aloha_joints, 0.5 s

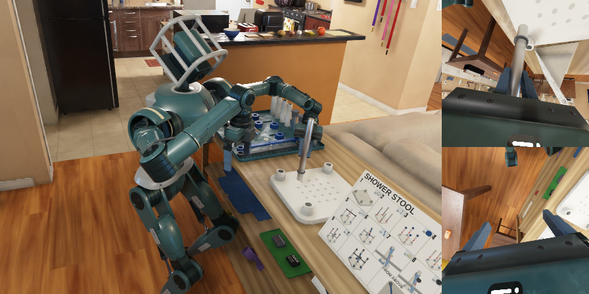R joints 104 43 -68 109 -68 115 -107, 377 -178 357, 0 0 -100, 0 100 0, 110. L joints 94 68 -92 105 122 -57 -46, 477 206 229, 19 -67 -71, 96 28 -1, 24. Torso joints 371. Base. Camera 817 -1012 909, -45 75 -48, 84 53 4
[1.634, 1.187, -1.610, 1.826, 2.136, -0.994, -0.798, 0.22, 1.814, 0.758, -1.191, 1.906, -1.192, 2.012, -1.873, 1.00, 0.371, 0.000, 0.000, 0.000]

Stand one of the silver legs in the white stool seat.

[1.634, 1.193, -1.609, 1.830, 2.137, -0.992, -0.801, 0.00, 1.816, 0.754, -1.191, 1.907, -1.191, 2.013, -1.867, 1.00, 0.371, 0.027, -0.027, -0.132]
